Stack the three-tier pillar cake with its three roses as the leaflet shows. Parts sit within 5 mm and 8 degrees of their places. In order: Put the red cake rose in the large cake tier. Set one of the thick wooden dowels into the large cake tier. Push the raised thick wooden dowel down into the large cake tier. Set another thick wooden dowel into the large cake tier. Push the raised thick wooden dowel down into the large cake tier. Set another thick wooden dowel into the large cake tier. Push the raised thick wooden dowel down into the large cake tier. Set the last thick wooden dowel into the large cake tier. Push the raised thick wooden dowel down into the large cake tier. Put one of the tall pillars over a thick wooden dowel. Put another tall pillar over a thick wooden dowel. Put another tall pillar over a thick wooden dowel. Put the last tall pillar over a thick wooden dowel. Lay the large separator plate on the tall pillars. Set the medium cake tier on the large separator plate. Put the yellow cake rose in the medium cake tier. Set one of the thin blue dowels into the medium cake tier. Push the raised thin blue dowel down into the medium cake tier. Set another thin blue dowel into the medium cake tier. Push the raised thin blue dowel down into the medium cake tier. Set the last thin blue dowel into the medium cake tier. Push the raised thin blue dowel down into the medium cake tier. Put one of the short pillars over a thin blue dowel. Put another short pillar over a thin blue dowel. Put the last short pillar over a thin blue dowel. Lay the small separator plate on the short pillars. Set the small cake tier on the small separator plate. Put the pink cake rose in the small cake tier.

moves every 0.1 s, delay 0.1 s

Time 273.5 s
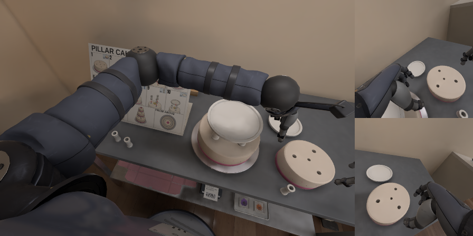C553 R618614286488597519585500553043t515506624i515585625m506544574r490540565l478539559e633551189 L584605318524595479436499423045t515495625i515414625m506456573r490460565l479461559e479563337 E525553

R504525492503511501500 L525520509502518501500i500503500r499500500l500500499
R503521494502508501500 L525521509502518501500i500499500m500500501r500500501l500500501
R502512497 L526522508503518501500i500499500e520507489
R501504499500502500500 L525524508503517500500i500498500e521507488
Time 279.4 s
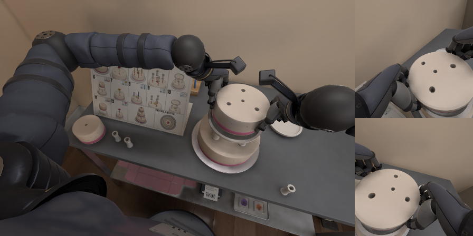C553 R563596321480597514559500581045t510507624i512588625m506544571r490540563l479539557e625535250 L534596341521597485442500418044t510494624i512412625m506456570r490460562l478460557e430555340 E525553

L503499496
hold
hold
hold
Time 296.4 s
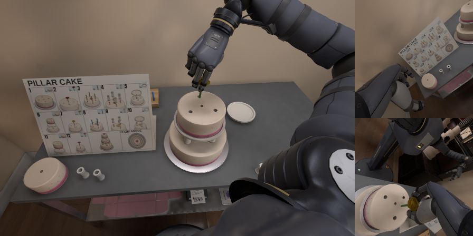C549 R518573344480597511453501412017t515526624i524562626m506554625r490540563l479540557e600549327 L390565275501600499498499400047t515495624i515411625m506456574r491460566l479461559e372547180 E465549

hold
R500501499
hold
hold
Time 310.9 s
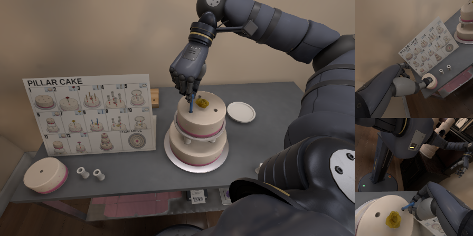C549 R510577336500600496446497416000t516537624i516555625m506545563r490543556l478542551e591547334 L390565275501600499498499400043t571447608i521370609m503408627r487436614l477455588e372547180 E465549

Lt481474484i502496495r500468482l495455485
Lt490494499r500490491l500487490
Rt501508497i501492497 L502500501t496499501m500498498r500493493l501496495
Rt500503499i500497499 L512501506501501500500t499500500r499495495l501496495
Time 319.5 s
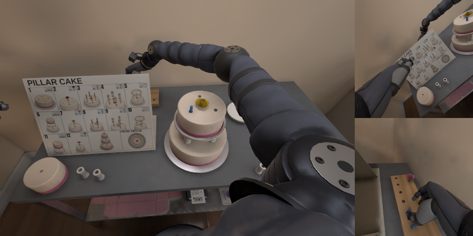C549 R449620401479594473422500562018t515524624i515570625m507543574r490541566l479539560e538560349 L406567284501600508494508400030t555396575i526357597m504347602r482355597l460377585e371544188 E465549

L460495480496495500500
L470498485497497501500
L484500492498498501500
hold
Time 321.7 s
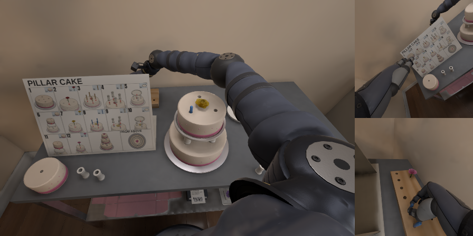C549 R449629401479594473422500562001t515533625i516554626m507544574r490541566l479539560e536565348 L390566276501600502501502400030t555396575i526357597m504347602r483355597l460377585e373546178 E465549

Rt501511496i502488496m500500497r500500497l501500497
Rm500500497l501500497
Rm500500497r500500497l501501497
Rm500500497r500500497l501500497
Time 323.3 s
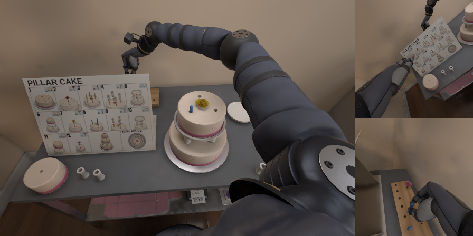C549 R449604401479594473422500562000t515534624i517553626m507545563r490542556l478542551e540551349 L390565276501600502501502400030t555396575i526357597m504347602r482355597l460377585e373546178 E465549

hold
hold
B500500491
B500500475
R502500501 L501500501 B500500457
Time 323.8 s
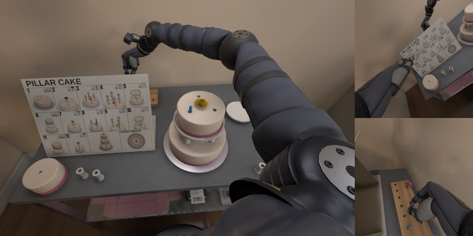C549 R449604400479594473421500562000t515534624i517553626m507545563r490542556l478542551e539551350 L390566276501600502501502400030t555396575i526357597m504347602r482355597l460377585e374546177 E465549

R504500502 L502499503 B500500444
R503500502500501501500 L502499503500501500500 B500500435
B500500432
B500500435
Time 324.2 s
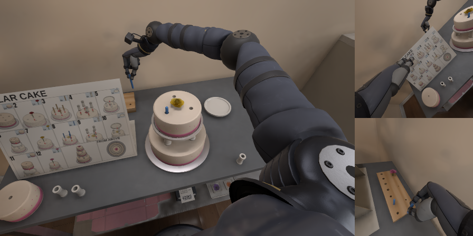C549 R449604401478594473422500563000t515534624i517553626m507545563r490542556l478542551e537551350 L390565276501600502500502400030t555396575i526357597m504347602r483355597l460377585e374546174 E465549

L500500499 B500500443
B500500456
Rt503511497r500501499 B500500472
L499500498 B500500489
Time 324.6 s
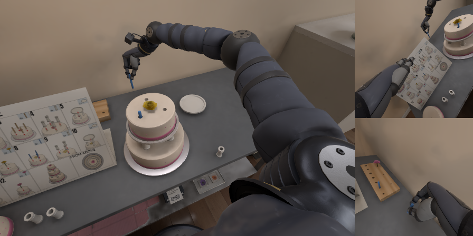C549 R449604401478594473422500563000t515534624i517553626m507545563r490542556l478542551e539551349 L390565276501600502500502400030t555396575i526357597m504347602r483355597l460377585e373546177 E465549

R497499498500499499500 L498500497500499500500
hold
hold
hold
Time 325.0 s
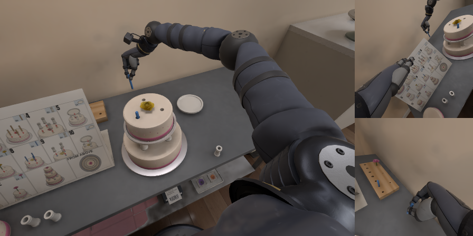C549 R449604400479594473421500562000t516534624i517553626m507545563r490543556l478542551e540551349 L390565276501600502501502400030t555396575i526357597m504347602r482355597l460377585e373546178 E465549

R501499499
R504491491500498500500
R508481481500497500500
R512471472500495500500
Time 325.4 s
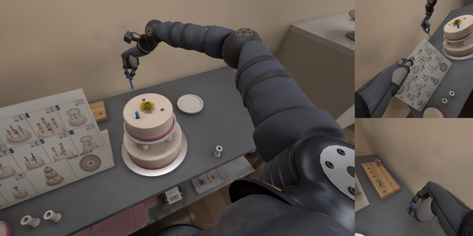C549 R450601398479594473420500561000t516534624i517553626m507545563r490543556l478542551e542550349 L390565276501600502501502400030t555396575i526357597m504347602r483355597l460377585e373546178 E465549

R515466466500493500500
R516465464500492500500e530480495
R516465463500491500500e528482494
R516466462499491500500e527485493
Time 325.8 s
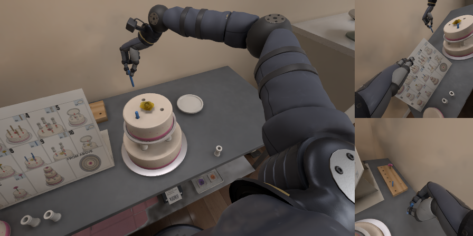C549 R456587384482594471415500553000t516534624i517553626m507545563r490543556l478542551e554542348 L390565276501600502501502400030t555396575i526357597m504347602r483355597l460377585e373546178 E465549

R517466462499490500500e526487492
R518468461499490500500
R518470460499491500500
R519476459499492499500
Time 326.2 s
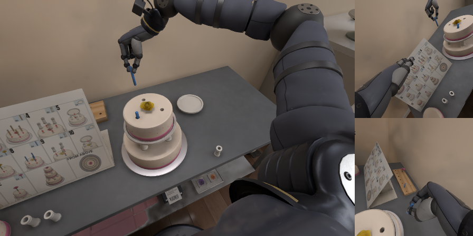C549 R463573367486594469409499541000t516534624i517553626m507545563r490543556l478542551e565536345 L390565276501600502501502400030t555396575i526357597m504347602r483355597l460377585e373546178 E465549

R519483461500493499500
R515497471500495500500
R509508482499496500500e511502496
R504509492
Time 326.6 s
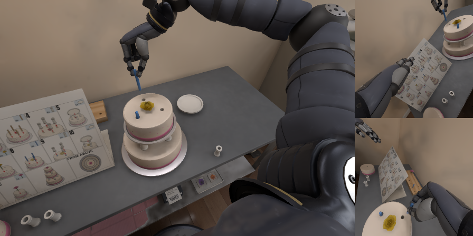C549 R470569353489594468405500533000t516534624i517553626m507545563r490543556l478542551e575536342 L390565276501600502501502400030t555396575i526357597m504347602r483355597l460377585e373546178 E465549

R501503498
hold
hold
hold
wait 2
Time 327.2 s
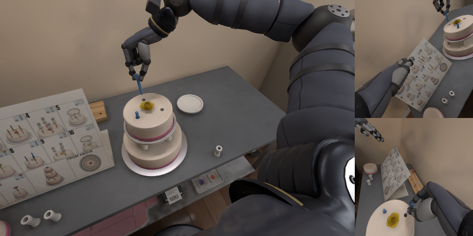C549 R471570351489594467405500531000t516534624i517553626m507545563r490543556l478542551e576536341 L390565276501600502501502400030t555396575i526357597m504347602r483355597l460377585e373546178 E465549

R502504498500500502500t500511497
R504507496500500503500
R505509497
R503510499500500501500
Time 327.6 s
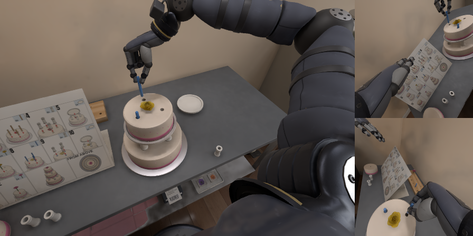C549 R472572350487594467405498531000t516534624i517553626m507545563r490543556l478542551e578537340 L390565276501600502501502400030t555396575i526357597m504347602r483355597l460377585e373546178 E465549

R501513500500500501500
R500513500
R500508500
hold
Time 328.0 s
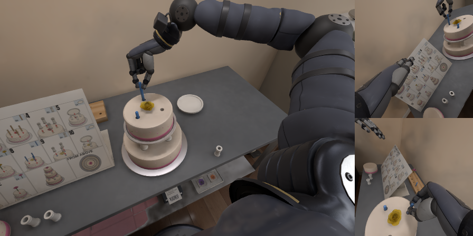C549 R472577350486593467405497531000t516534624i517553626m507545563r490543556l478542551e580540340 L390565276501600502501502400030t555396575i526357597m504347602r482355597l460377585e373546178 E465549

hold
hold
Rt501508497i501492497 L509501509501499500500
R500501500t500503499i500497499 L519502518501498500500
R500500501t500499500i500501500 L529503528502497500500
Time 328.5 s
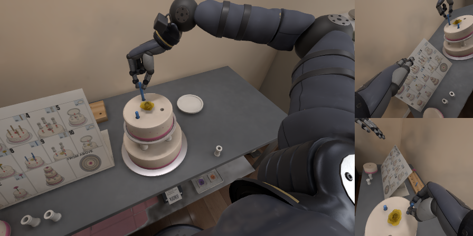C549 R472577350486593467405497531000t516535624i517553626m507545563r490543556l478542551e580540340 L391565277501600503501503400030t555396575i526357597m504347602r482355597l460377585e373546179 E465549

Rt500498500i500502500 L534504533503496500500
R500499500t500497500i500503500 L537505535503496500500
R500497500t500496500i500504500 L537505535504496500500e497489544
R500489500t500489500i499514499m500500502r500498504l500498504 L537505535504495501500
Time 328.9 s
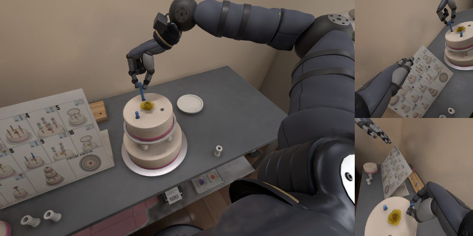C549 R472577350486593467405497531003t516532624i517556626m507545563r490543556l478542551e579540340 L405567290500600506507506400030t555396575i526357597m504347602r482355597l460377585e370543195 E465549

R502481501501500500500t500491500m500499507r500499504l500499503 L537505535504495501500
R509475506503503499500t500495500m500499505r500498507l501498506 L537506535504495500500
R518473514505506498500i499504500m500500506l501499503 L537506535505494500500
R530478522507509496500m500500505r500500504l500500502e517493489 L537507534505494501500e515492552
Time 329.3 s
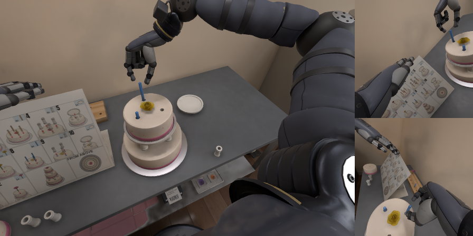C549 R474570351486594469406497533018t515523624i516569625m507544568r490541560l478540554e580538339 L421570306499599512514512402030t555396575i526357597m504347602r483355597l460377585e371539216 E465549

R539486528509512494500r500500502l500500502e522496487 L537507534505495501500e520492551
R542492531511513493500r500500502e522501487 L537507534505494501500e523494551
R542496532511514492500m499500502r500500502e520503488 L537507534504494501500
R541500533510513492500r500500502l500500502e516505490 L536509535504495501500
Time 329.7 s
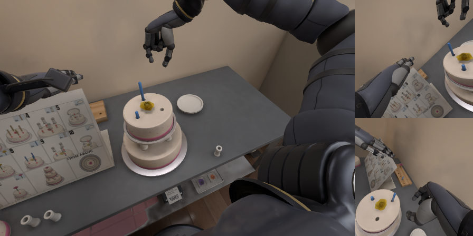C549 R489563363489598484412498547018t516523624i515570625m507544573r490541564l478540557e588537334 L436572321496598518522519404030t555396575i526357597m504347602r483355597l460377585e379536239 E465549

R540502532509512492500e516507490 L536509535505495501500
R535506527507510493500e512506492 L537511534505494502500
R526507520505507495500l501500501 L537511534504494502500
R514505511503503498500 L536512533504495501500
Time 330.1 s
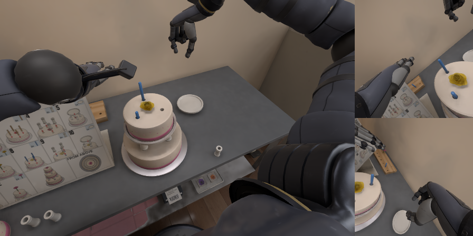C549 R506564377498600497422500562018t516523624i515570625m506543574r490541566l478540559e595539330 L452576336493597524530525408030t555396575i526357597m504347602r482355597l460377585e393536259 E465549

R504502504501501499500 L535514533504496501500
L533518532504496501500e541509529
R499499499 L531520530503496501500e541516526
L524522523503497501500e530527519
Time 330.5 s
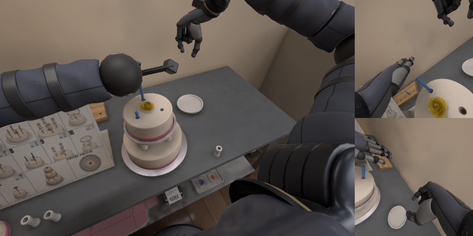C549 R510566380501600500424501565018t516523624i515570625m506543574r490541566l479539560e596540329 L467583350489595528535530411030t555396575i526357597m504347602r483355597l460377585e411540274 E465549

L516522514502498501500
L506513506
L501504501
hold
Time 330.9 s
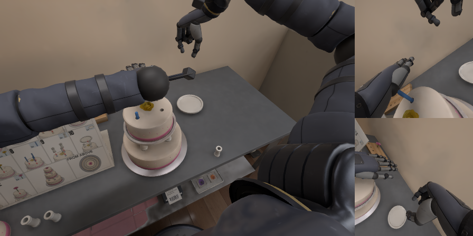C549 R510566380501600500424501565018t516523624i515570625m506543574r490541566l479539560e596540329 L475591357487595529538532413030t555396575i526357597m504347602r483355597l460377585e421548279 E465549

hold
hold
hold
hold
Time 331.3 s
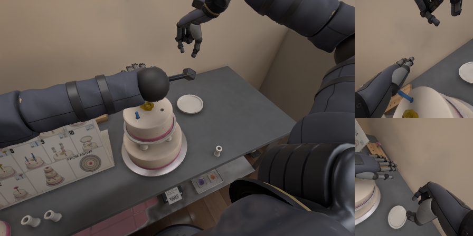C549 R510566380501600500424501565018t516523624i515570625m506543574r490541566l479539560e596540329 L475591357487595530538532413030t555396575i526357597m504347602r483355597l460377585e421548279 E465549

L499505499
L499511499e498516500
L499516500e498522500
L499517500e500519500
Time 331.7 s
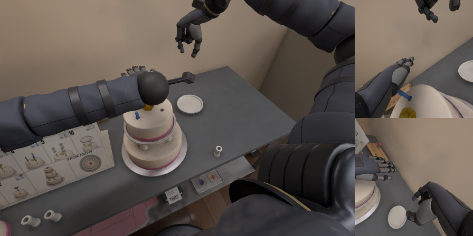C549 R510566380501600500424501565018t516523624i515570625m506543574r490541566l479539560e596540329 L474594357487595529538532413030t555396575i526357597m504347602r483355597l460377585e420551279 E465549

L500518500e501520500
L500522500e501526499
L500526500
L499529501
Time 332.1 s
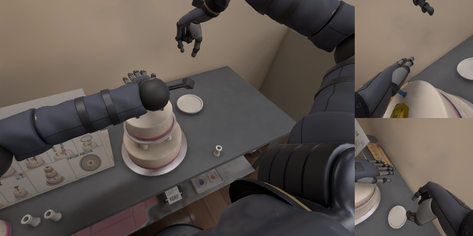C549 R510565380500600500424500565018t516523624i515570625m506543574r490541566l479539560e596540330 L474599358487595530538533413030t555396575i526357597m504347602r483355597l460377585e420559280 E465549

L499530502e500523497
L499529501e501529496
L499526501
L498522501
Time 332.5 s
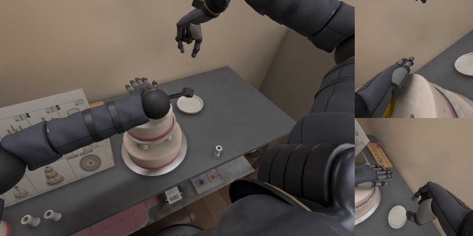C549 R510565380501600500424500565018t516523624i515570625m506543574r490541566l479539560e596540330 L475606357486595529538532413030t555396575i526357597m504347602r483355597l460377585e421567279 E465549

hold
hold
hold
R486507502 L499503501
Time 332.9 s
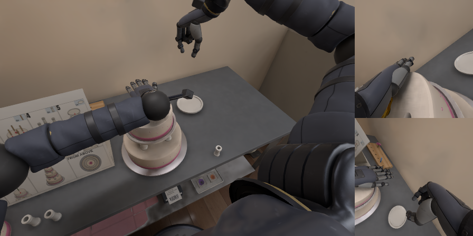C549 R510565380500600500424500565018t516523624i515570625m506543574r490541566l479539560e596540330 L474607358486595529538532413030t555396575i526357597m504347602r483355597l460377585e421568279 E465549

R471513501499501501500 L498490500
R458519500497502502500 L494478497
R452520498497503503500 L488468491501501499500e483484495
R450520496497503503500 L480469480500503499500e470483488
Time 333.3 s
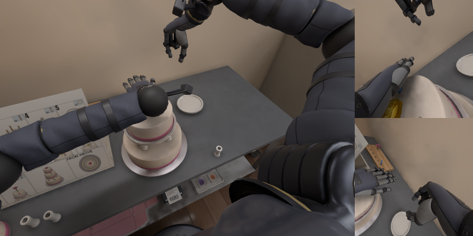C549 R497571379499600497425501566018t516523624i515570625m506543574r490541566l479539560e590538333 L473601356487595529538532413030t555396575i526357597m504347602r483355597l460377585e420566278 E465549

R449521496497503503500 L470474471498504499500e461486481
R449523497497504504500 L465478467497504498500e457489475
R449523497497504504500 L464480466496505498500
R450523497497504504500e461498513 L464482465496505499500
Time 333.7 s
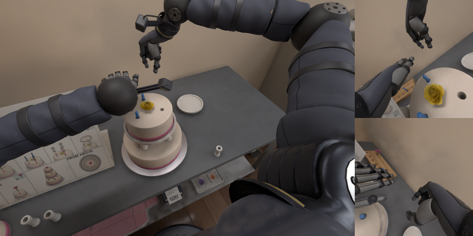C549 R475581378494600492428501570018t516523624i515570625m506543574r490541566l479539560e575535341 L461590344491596527534528410030t555396575i526357597m504347602r483355597l460377585e405560271 E465549

R450523497497504504500e457501512 L464483465496505499500
R450523497497504504500e457504510 L464484465495506499500
R450523497497504505500e457507508 L463485465495506499500
R451523498497504505500e457510506 L463485465495506498500
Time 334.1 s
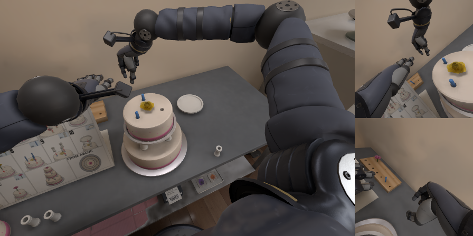C549 R453591377488599488432501574018t516523624i515570625m506543574r490541566l479539560e557536346 L445583329494597522526523406030t555396575i526357597m504347602r483355597l460377585e388557256 E465549

R452524498497504504500e456511503 L464486465495506498500
R451524497497504504500 L464486465495506499500
R451524497497503505500 L463486465495506499500
R451525498498503505500 L463486466495506499500
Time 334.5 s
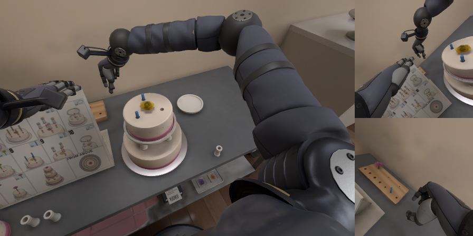C549 R431601375481597483436501577018t516523624i515570625m506543574r490541566l479539560e537540348 L430577314498599516518516403030t555396575i526357597m504347602r483355597l460377585e376555236 E465549

R452526498498504504500 L463487466495505499500
R453526498498504504500e453520488 L464488465495505499500
R455527498498503503500 L464488464495505499500
R463526498499502503500 L463488465496505500500
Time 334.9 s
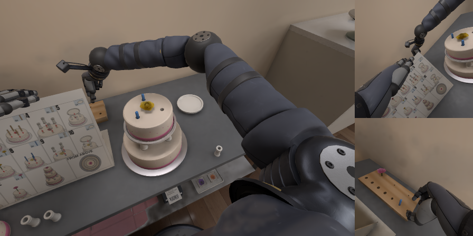C549 R411612374475595480440501580018t516523624i515570625m506543574r490541566l479539560e517550345 L414572299500600509510509401030t555396575i526357597m504347602r483355597l460377585e369554213 E465549

R474523499 L463488465496505500500
R488513501500501501500 L464489465496505500500
R497504501500501501500 L465490466496504500500e506496457
L470493471497503500500
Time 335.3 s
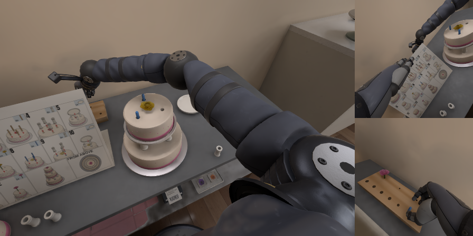C549 R401620374473594479441501581018t516523624i515570625m506543574r490541566l479539560e504558339 L398567283501600504503504400030t555396575i526357597m504347602r483355597l460377585e370553193 E465549

L477496478498502500500
L488499488
L496500496499501500500
hold
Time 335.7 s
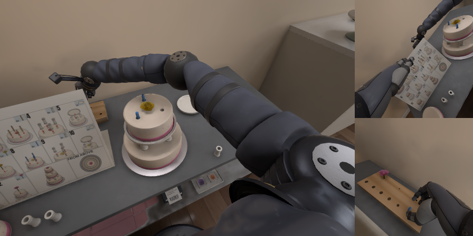C549 R401620374472594480442500581018t516523624i515570625m506543574r490541566l479539560e504559339 L390566275501600501500501400030t555396575i526357597m504347602r483355597l460377585e372553181 E465549

hold
hold
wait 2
R500500500
Re498492499
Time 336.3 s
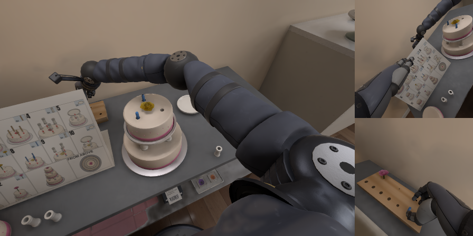C549 R401620374472594480442500581018t516523624i515570625m506543574r490541566l479539560e504559339 L390566275501600501500501400030t555396575i526357597m504347602r483355597l460377585e372553181 E465549

Re496486498
Re495486498
hold
hold
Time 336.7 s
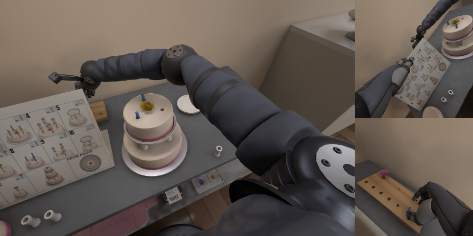C549 R401620374472594480442500581018t516523624i515570625m506543574r490541566l479539560e503554339 L390565275501600501500501400030t555396575i526357597m504347602r483355597l460377585e372553181 E465549

hold
R500508501t500505500i500496500
R500517501 L500500500
R500522500i500496500
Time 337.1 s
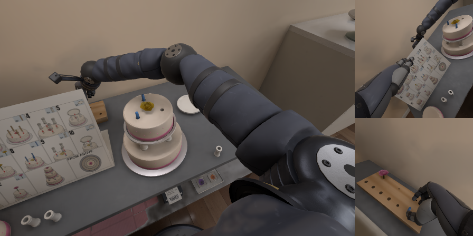C549 R401621374472594480442500581017t516524624i515570625m506543574r490541566l479539560e502554338 L390566275501600501500501400030t555396575i526357597m504347602r483355597l460377585e371553181 E465549

R500520500t500504500i500496500
R500512499t500504500i500496500
Rt499504500i500495500
Rt499504500i500495500
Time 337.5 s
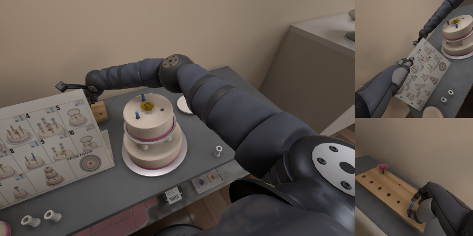C549 R401629374472594480442500581009t516530624i516564625m506543574r490541566l479539560e501560337 L390566275501600501500501400030t555396575i526357597m504347602r483355597l460377585e372553181 E465549

Rt499504500i500495500
Rt500504500i500495500
Rt500504500i500495500
Rt500504500i500495500
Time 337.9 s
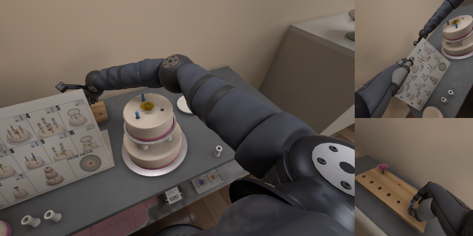C549 R401629374472594480442500581001t515535624i516559626m506544575r490541566l479539560e501560337 L390566275501600501500501400030t555396575i526357597m504347602r483355597l460377585e372553181 E465549

Rt500501500i500498500
Rt501505498i501494498m500500499r500500499l500500499
Rt501509496i502490496m501500497r500500497l500500497
Rt501512496i502489496
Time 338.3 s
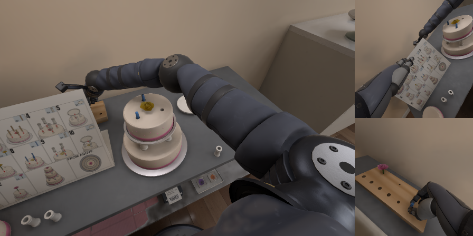C549 R401629374472594480442500581000t515536625i516556626m506544574r490541566l479539560e501560337 L390566275501600501500501400030t555396575i526357597m504347602r483355597l460377585e372553181 E465549

Rm500500497r500500497
Rm500500497r500500497l501501498
Ri502489496m500500497l501501498
R500498500m500500497r500500497l501501498e497496500
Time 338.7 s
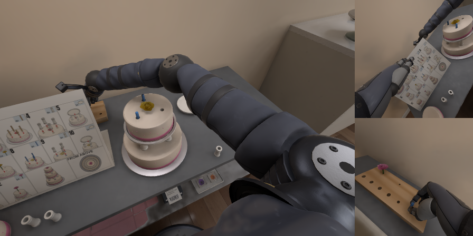C549 R401629374472594480442500581000t515537624i516556626m506544571r490541563l479540557e501560337 L390566275501600501500501400030t555396575i526357597m504347602r483355597l460377585e372553181 E465549

R500486500m500500497r500500497l500500498
R501472500
R505459499500498500500t502511497m500500497r500501497l500500498
R509452496500495500500
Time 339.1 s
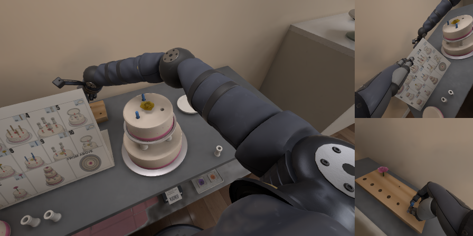C549 R401623374472594480442500581000t515537624i517556626m506544567r490541559l479540554e502555338 L390565275501600501500501400030t555396575i526357597m504347602r483355597l460377585e372553181 E465549

R517450494500493500500m500500497r500501498l500501498e526467511
R525453491500492500500e532467512
R531456489500491500500m500501498r499501498e540470511
R534459486499490500500
